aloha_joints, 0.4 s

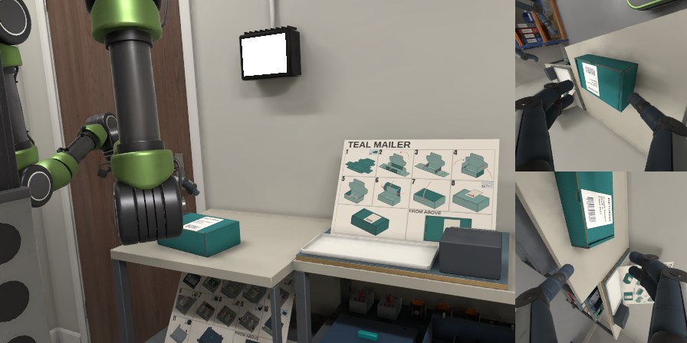R joints -54 -18 129 -12 -103 55, 369 -26 156, 81 -7 -59, 58 -5 81, 80, tips 0 -49 146, 12 48 147, -12 48 147. L joints 18 -3 119 11 -105 -109, 450 212 167, 11 -72 -68, 23 69 -69, 79, tips 0 49 145, 12 -47 147, -12 -48 147. Torso joints 744. Base. Camera -413 -818 418, 81 57 -16, 57 -82 -6
[0.308, -0.047, 2.080, 0.186, -1.835, -1.907, 0.63, 0.000, 0.049, 0.145, 0.012, -0.047, 0.147, -0.012, -0.048, 0.147, -0.945, -0.311, 2.246, -0.217, -1.801, 0.966, 0.63, 0.000, -0.049, 0.146, 0.012, 0.048, 0.147, -0.012, 0.048, 0.147, 0.744, 0.000, 0.000, 0.000]

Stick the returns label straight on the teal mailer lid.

done
